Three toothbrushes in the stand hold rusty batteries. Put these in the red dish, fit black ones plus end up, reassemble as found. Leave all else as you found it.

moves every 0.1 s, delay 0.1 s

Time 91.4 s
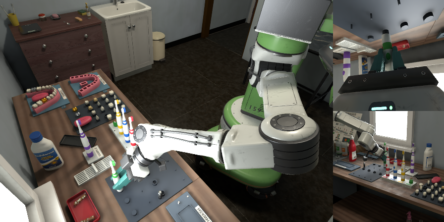C543 R459663334434571474536500407023e559580313

R501506500
R500506500
R500504500
hold
hold
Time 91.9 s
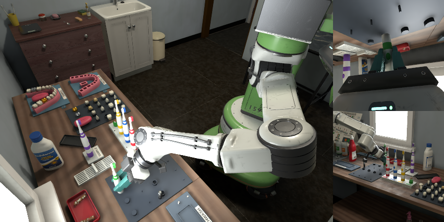C543 R459666334434570474536500407023e559582312

R500501500500500499515
hold
hold
hold
hold
hold
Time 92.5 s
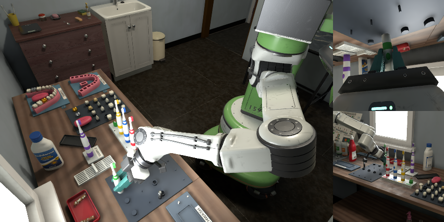C543 R459666334434571474537500407028e559582312

hold
hold
R503498502
R508497504e505495499
R517494508e510493498
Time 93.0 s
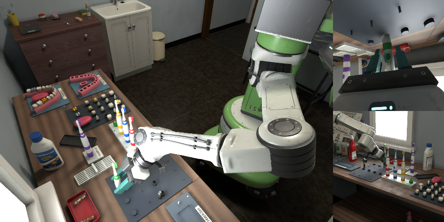C543 R459666334434571474536500407038e559582312

R527491513e516492497
R531490522e514495498
R529492533499498501500e504502499
R526495541499496501500e491510501
R524496545499495501500e480513503
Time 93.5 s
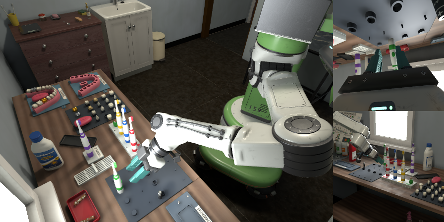C543 R472662344434570473537500407038e565580311

R520497548499495501500e469516506
R514497550499496502500e458520512
R505498551499496502500e447523520
R495498550499495501500e440521528
R485498549499495501500
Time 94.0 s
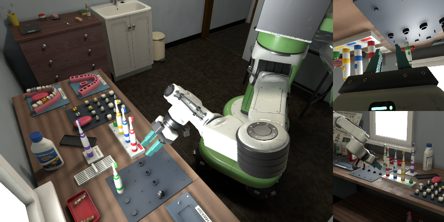C543 R482661369434568467545500411038e547589316

R478499546499495501500e442519539
R473500544499495501500e448516542
R471499543499495501500e454514545
R469499543499496502488e460512544
R468499541499496502500e465508544
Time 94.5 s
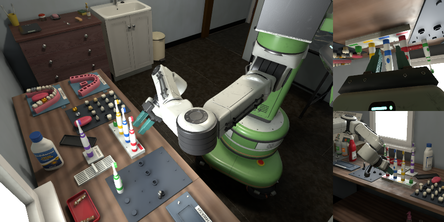C543 R470660394437566460553500415038e518599338

R468498538500496501500e471505543
R468498534500497501500
R470500522499498501500
R472505507
R476508495500500501500
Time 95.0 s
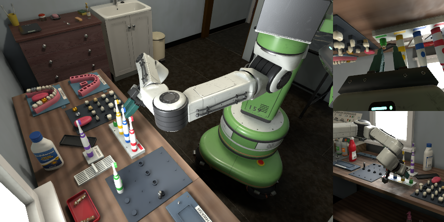C543 R453660413438565455559500419026e503602359

R480508489e502500497
R485506490
R490504493
R496504496
R499501498
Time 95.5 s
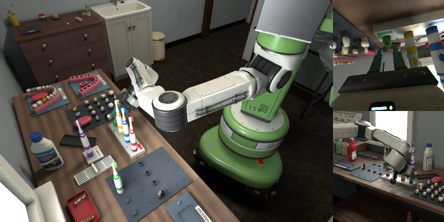C543 R444664409438564455559500419026e504604359

hold
hold
R500499500500500500474
hold
hold
hold
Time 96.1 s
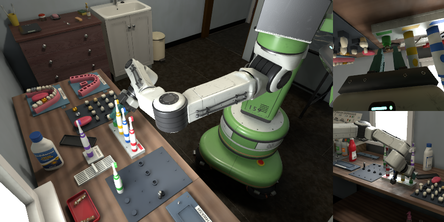C543 R443664408438564455559500419026e504604359

hold
R500500501
hold
hold
R500497500
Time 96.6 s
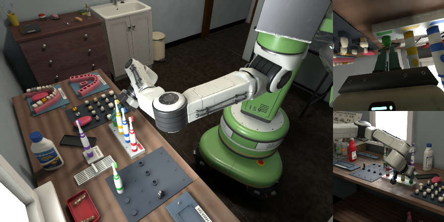C543 R443664409438564455559500419010e504604359

R500493500
R500487500
R500482500
R500481500
R500485500
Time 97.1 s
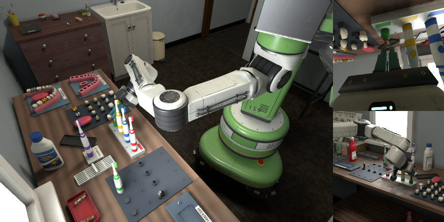C543 R443658409438564455559500419010e504601358

R500490500e500493499
Re499493500
R500499500
hold
hold
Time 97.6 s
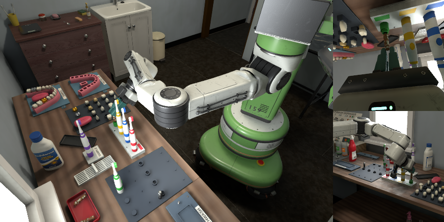C543 R443655409438564455559500419010e504598358

hold
hold
R500501500
hold
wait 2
R504496503
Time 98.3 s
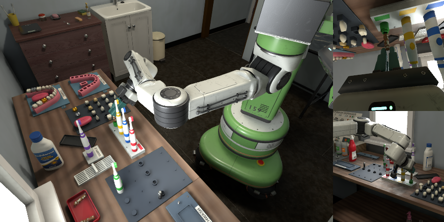C543 R443655409438564455559500419010e504598358

R508492506
R509485506501500499500
R505479503501501498500
R494472496501503497500
R484466489501504497500e508477487
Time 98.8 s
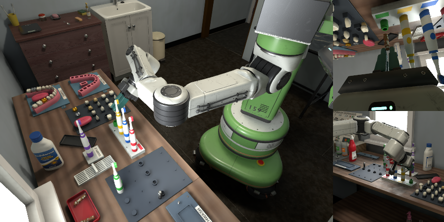C543 R446649410439565456558500419010e504596358

R479462481502504496500
R478462477503505495500
R482468469503506494500
R487474461503506495500e523487470
R495485454503506495500
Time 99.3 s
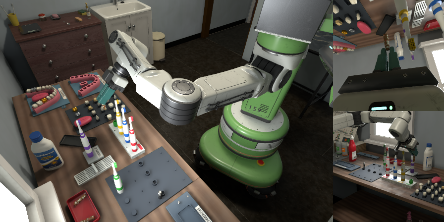C543 R436631400441572464551498414010e510586348

R501494451502506494500
R506501449502505494500
R507504449502505495500e533507468
R507507449503505496500e533508471
R506509450503504495500e531511475
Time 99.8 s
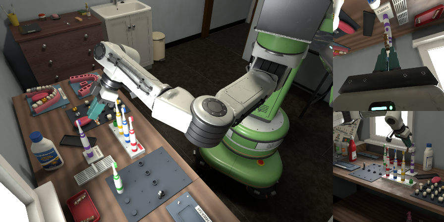C543 R436628374446579473541497409010e526586331

R504512450502504495500e527512480
R502516452502505495500e523514484
R500521453502505495500e518517486
R498523454502505495500e514517491
R496525455502505495500e510517494
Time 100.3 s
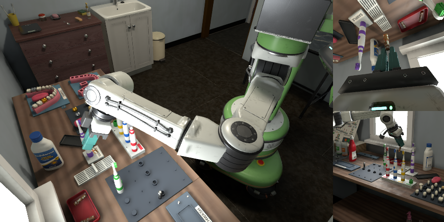C543 R438635348451585481533498406010e539593320

R496526456502505496500e506519497
R495527456502505496500e503518499
R495526458502505496500
R496528464502504496500
R497528473501503497500
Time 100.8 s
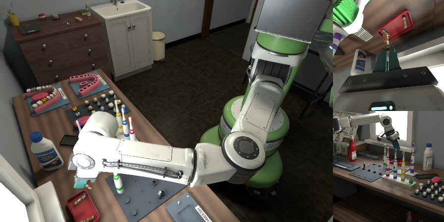C543 R435650324458590489524500403010e542603319

R499523485
R500516494
R500508498
R500502500500500499500
hold
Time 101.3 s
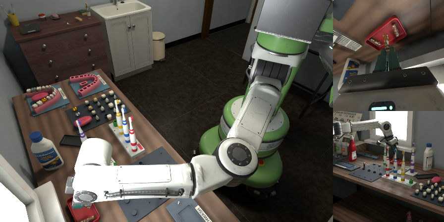C543 R434660316460591491521500402010e541609320

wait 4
R500499500
hold
hold
hold
R500503501
R500507501
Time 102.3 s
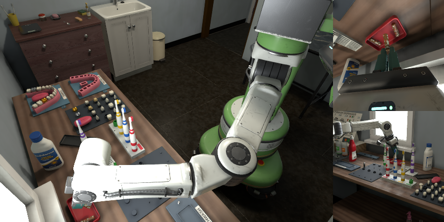C543 R434660316461591491521500402010e540608321

R500511500
R500513500
R500511500
R500507500500500500516e501501500
R501503500
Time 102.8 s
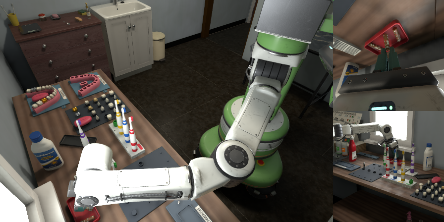C543 R434666316461591491521500402010e540612321

hold
hold
hold
hold
hold
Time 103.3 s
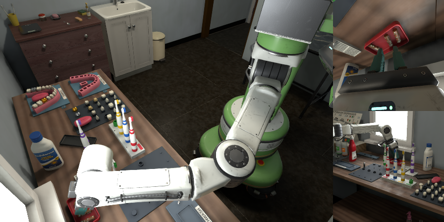C543 R435667316461592492521500402026e540611321

hold
R500494500
R501488499
R506482496500499501500
R514479492499498502500
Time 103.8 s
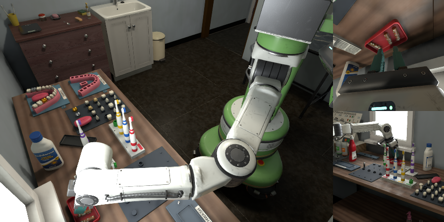C543 R435663316461591492521500402026e540610321

R525482485498495504500
R535488481497493506500e545496480
R544493484497492507500
R547495493497491507500
R546500506497490507500
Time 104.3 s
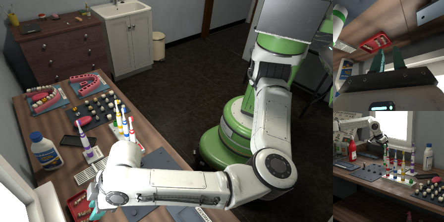C543 R452656308453587483532498405026e559608312

R544504517496490508500
R541506525497490508500e540508497
R538507530497491507500
R539506529497491506500
R541505526497492506500
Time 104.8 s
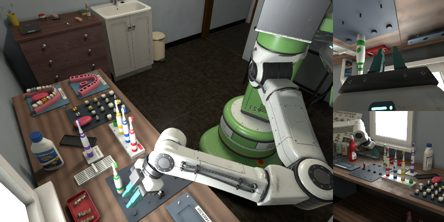C543 R474658319445578468549499413026e583612309

R541503520497493506500e532512504
R537502515498494505500e529509505
R527501509499496503500
R517500505499497501500
R508500502
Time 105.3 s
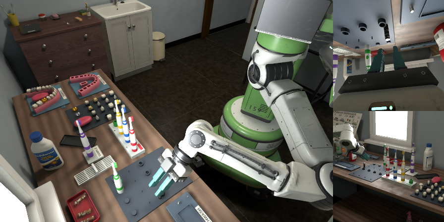C543 R493660327443571459558500419026e599619311

hold
R500500500500500500500
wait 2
R500504500
R500508500
R500510500
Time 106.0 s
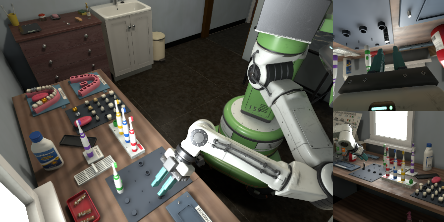C543 R494660327443571458559500419026e600620311

R500511499
R500510500
R500506500
R500502500
R500501500
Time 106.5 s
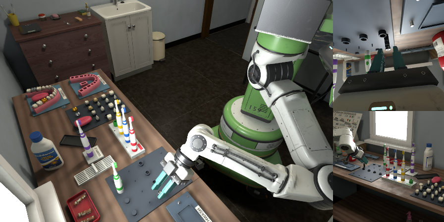C543 R494665327443571458559500419026e601623312

hold
R500500500500500500474
hold
hold
hold
hold
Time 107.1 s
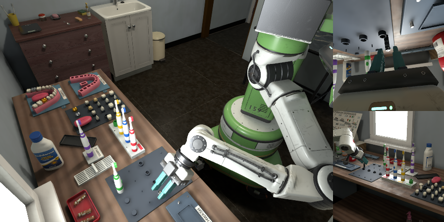C543 R494666327443571458559500419024e601623312

hold
hold
hold
R500496500
R500490500e499491497
R499484504
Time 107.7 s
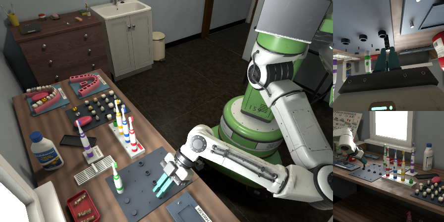C543 R494665327443571458559500419010e601623312

R498480509
R494483520
R490488533
R486492544e451502498
R485493549
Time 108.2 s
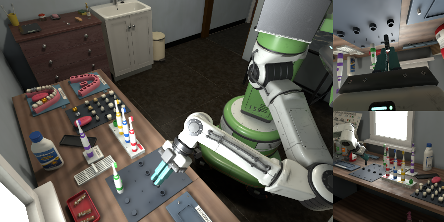C543 R492657336443571458559500419010e592620310

R484493552
R485493553e433503512
R488493553e429484514
R491492554e426466517
R494492554e427460524
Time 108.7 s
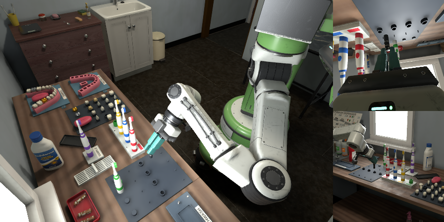C543 R484654363443571458559500419010e558619315

R498493554e430462533
R494495552e435462539
R484497550e440461545
R473499544e450461547
R463502538e461462546
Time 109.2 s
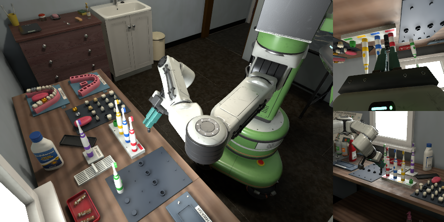C543 R480650391443571458559500419010e522598334

R456503532e470465543
R454504530e476483538
R455503526e482498529
R458505520e486505524
R462504510
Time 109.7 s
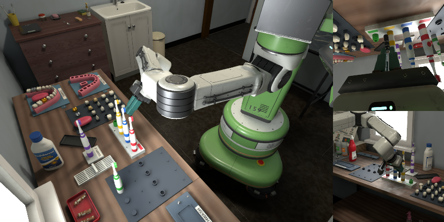C543 R458652409443571458559500420010e506586356

R468504497
R477504490
R487505491
R495505495
hold
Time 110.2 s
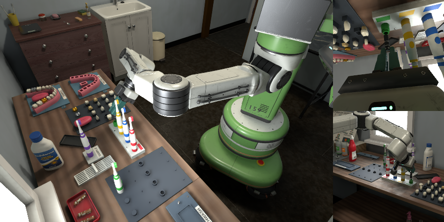C543 R443655409443571458559500419010e504589359

hold
hold
R500501500
R500502500
R500503500
R500504501
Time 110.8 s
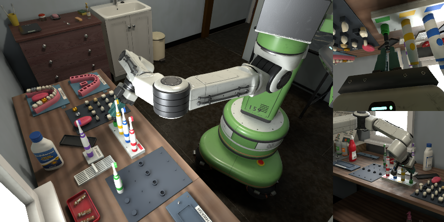C543 R443656408443571458559500419010e504590358

R500504501
R500503500
hold
hold
R500500500
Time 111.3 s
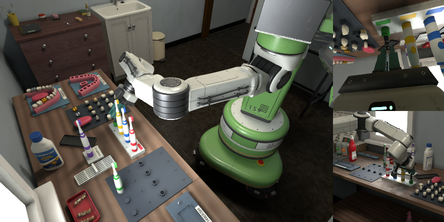C543 R443658408443571458559500419010e504591359

hold
R500501500
R500503500
R500507500e499500502
R501511500
R500513501
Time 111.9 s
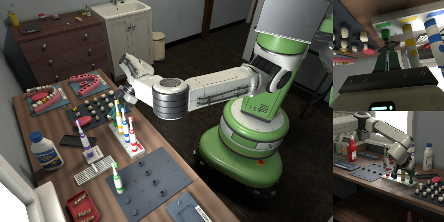C543 R443660408443571458559500419010e503591359

R500511500
R500507500500500500511
R500503500
R500501500
hold
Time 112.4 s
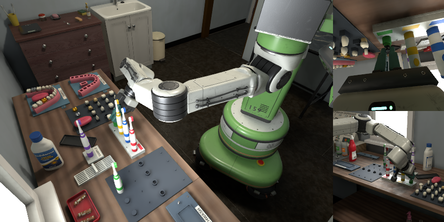C543 R443664409443571458559500419010e503594360

hold
hold
hold
hold
R505497504
R511494508
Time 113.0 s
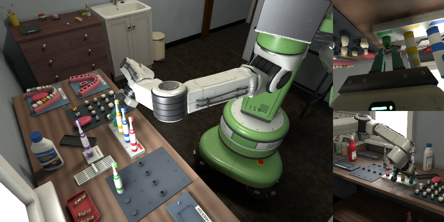C543 R443664409443571458559500419021e503594360

R519491512
R526490512e498494504
R530492503500501500500e503490495
R532496489500503500516
R535500474500503500500
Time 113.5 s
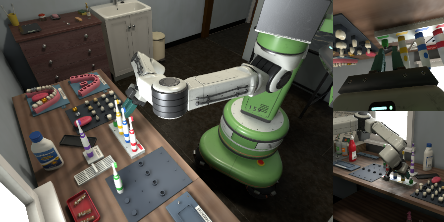C543 R455660412442571459558501418021e503592360

R536501465500503500500e524492461
R534502460500504500500e529489459
R532501457500505499500e535486458
R528501454499505499500e541488457
R524500452499504500500e546485458
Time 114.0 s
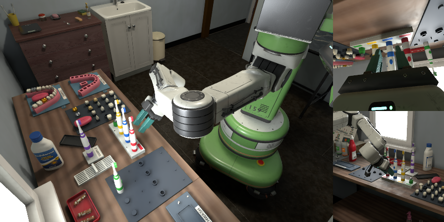C543 R473661392439571464551500414037e517587340

R521501451500504500500e552483460
R517501450500504500500e556480463
R510501449500505500500e558480469
R502501448500505500500e556480476
R492502448500504500500e547482484
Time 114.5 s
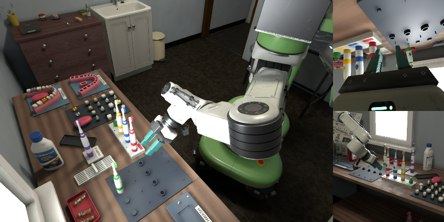C543 R481661365436570469544500410037e544578319

R483503450500504500500e534486491
R478503455500504500500e522489495
R478502461500504500500e513491498
R483502473
R489501483500501500500
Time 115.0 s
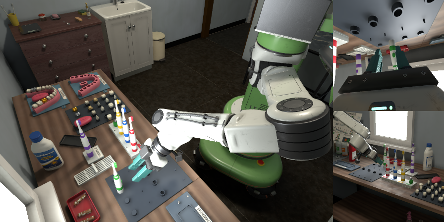C543 R472663341434570474537500407037e561571314

R495500492
hold
hold
R500500501
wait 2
R496501499
